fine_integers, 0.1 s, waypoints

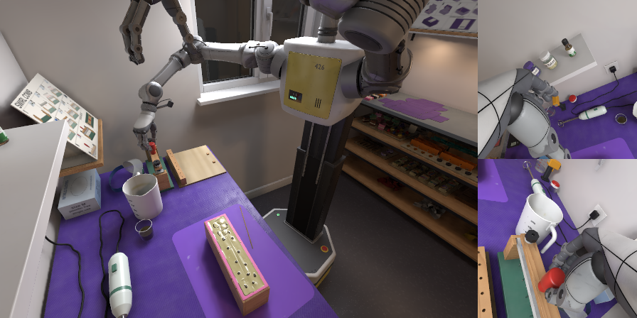R 625 -429 167, 0 0 -100, 86 51 0, 24, tips 15 30 134, 26 71 135, 7 69 135, -11 46 60. L 675 -6 606, 0 0 -100, -100 0 0, 104, tips 9 10 133, 25 -112 135, 6 -113 135, -11 -113 131. Base. Camera 893 461 687, -54 -61 -58, -75 67 -1
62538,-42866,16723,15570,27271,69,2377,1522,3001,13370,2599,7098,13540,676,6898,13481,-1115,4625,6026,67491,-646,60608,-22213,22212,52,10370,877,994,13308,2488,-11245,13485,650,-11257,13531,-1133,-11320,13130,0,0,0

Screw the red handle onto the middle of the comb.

62410,-42924,16594,15563,27289,35,2815,1490,2719,13391,2614,7323,13551,670,7104,13485,-1113,4600,5997,67471,-619,60623,-22210,22215,37,10370,877,994,13308,2488,-11245,13485,650,-11257,13531,-1133,-11320,13130,10,9,12
